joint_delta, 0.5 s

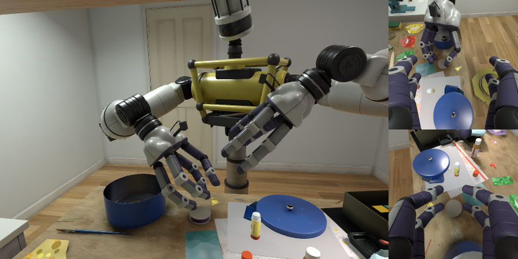R joints 67 19 -63 93 -88 70 -122, 666 148 95, -9 71 -70, 99 13 0, 52, tips 29 -39 235, 29 38 235, -29 42 235, -29 -42 235. L joints 79 70 -64 129 -72 59 -106, 570 225 226, 22 -69 -69, -95 -31 0, 202, tips 30 117 234, 29 -117 235, -29 -117 235, -29 117 235. Torso joints 508. Camera 1173 451 430, -82 -53 -24, -54 84 -2

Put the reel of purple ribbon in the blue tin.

R468499486490485475472534t500484500i500518500m500514500r500486500 L500500500500500500499499i500500500m500500500r500499500
